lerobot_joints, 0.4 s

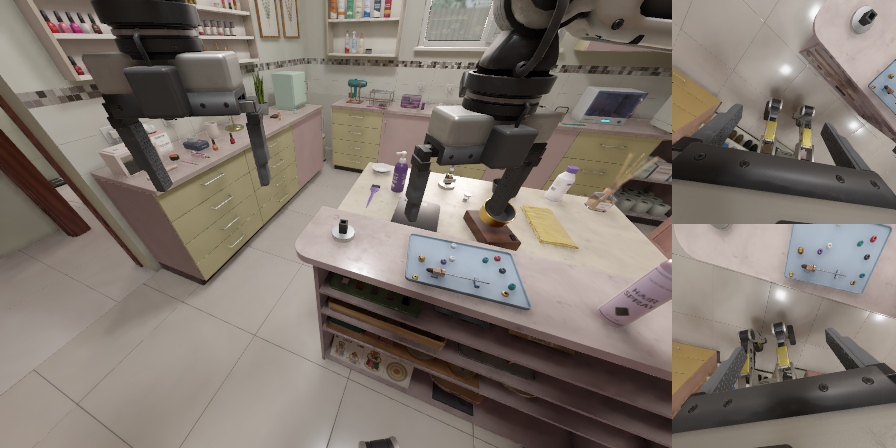R joints 127 52 -100 116 -61 97 -116, 353 -196 1019, 0 0 -100, 0 -100 0, 110. L joints 128 32 -98 99 -57 98 -114, 388 112 1065, 0 0 -100, 0 -100 0, 110. Torso joints 311. Base. Camera 125 -9 1194, 77 -8 -64, -11 -99 0
{"right_j1.pos": 127.1, "right_j2.pos": 51.6, "right_j3.pos": -100.5, "right_j4.pos": 115.7, "right_j5.pos": -61.2, "right_j6.pos": 97.3, "right_j7.pos": -116.2, "right_grip.pos": 100, "left_j1.pos": 127.7, "left_j2.pos": 32.5, "left_j3.pos": -97.7, "left_j4.pos": 98.6, "left_j5.pos": -56.8, "left_j6.pos": 98.0, "left_j7.pos": -113.6, "left_grip.pos": 100, "t1.pos": 310.7, "forward.pos": 0.0, "left.pos": 0.0, "turn_left.pos": 0.0}

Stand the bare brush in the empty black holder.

{"right_j1.pos": 127.2, "right_j2.pos": 51.8, "right_j3.pos": -100.4, "right_j4.pos": 115.9, "right_j5.pos": -61.2, "right_j6.pos": 97.3, "right_j7.pos": -116.1, "right_grip.pos": 100, "left_j1.pos": 127.7, "left_j2.pos": 32.3, "left_j3.pos": -97.7, "left_j4.pos": 98.6, "left_j5.pos": -56.7, "left_j6.pos": 98.0, "left_j7.pos": -113.4, "left_grip.pos": 100, "t1.pos": 310.7, "forward.pos": 22.0, "left.pos": 2.3, "turn_left.pos": 7.4}
